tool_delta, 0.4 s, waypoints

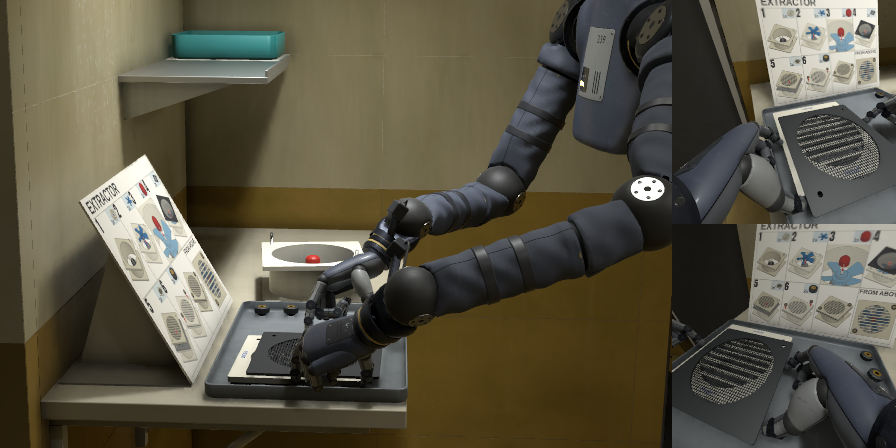R 9 531 1667, -4 82 -57, -100 -1 6, 55, tips 15 -1 125, 15 94 126, 6 44 74, -10 40 66, -21 39 60. L -3 530 1455, 2 82 57, 100 1 -5, 55, tips 15 1 124, 15 -95 125, 6 -44 74, -10 -40 66, -21 -39 59. Camera 563, 0 21 98, 100 -1 0

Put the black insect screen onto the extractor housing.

R503501503500500501499t500500500i500500500m500500499r499500499l500500500 L506500506500501500499i500501500m500500499r500500499l501500500
